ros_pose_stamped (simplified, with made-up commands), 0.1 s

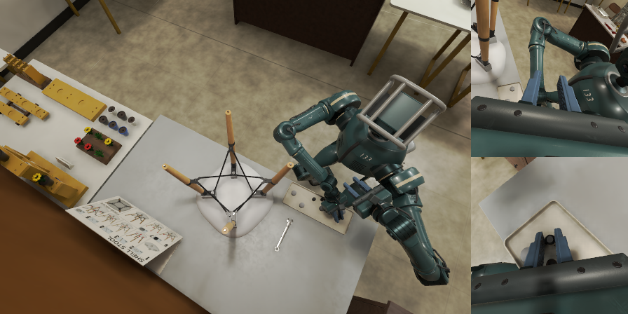R 260 220 742, -6 69 -72, 100 10 1, 18. L 296 145 1121, 0 -89 -46, -98 -9 17, 28. Base. Camera 734 251 2003, -12 -39 -91, -91 41 -6
right_pose: {position: {x: 0.2601, y: 0.2204, z: 0.7419}, orientation: {x: -0.622, y: -0.688, z: -0.254, w: 0.275}}
right_gripper: {position: 0.0181}
left_pose: {position: {x: 0.2960, y: 0.1448, z: 1.1205}, orientation: {x: 0.661, y: -0.542, z: 0.328, w: 0.401}}
left_gripper: {position: 0.0284}
base: {forward: 0.0000, left: 0.0000, turn_left: 0.000}

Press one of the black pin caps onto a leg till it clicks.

right_pose: {position: {x: 0.2601, y: 0.2205, z: 0.7420}, orientation: {x: -0.622, y: -0.688, z: -0.253, w: 0.275}}
right_gripper: {position: 0.0000}
left_pose: {position: {x: 0.2960, y: 0.1448, z: 1.1205}, orientation: {x: 0.662, y: -0.542, z: 0.329, w: 0.400}}
base: {forward: 0.0002, left: -0.0002, turn_left: 0.000}
